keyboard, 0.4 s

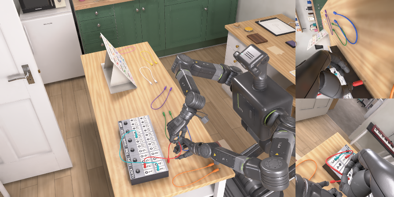R 75 1027 927, 0 100 0, -88 0 -48, 0, tips 17 40 107, 19 51 108, 7 45 63, -11 43 56, -22 42 51. L 75 1149 952, -79 61 -2, -3 -7 -100, 24, tips 15 -28 124, 23 -67 125, 6 -66 125, -10 -40 66, -22 -39 60. Base. Camera 1213, -4 63 78, 100 6 0

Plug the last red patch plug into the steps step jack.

L> a29 f18 s2 k1 j2
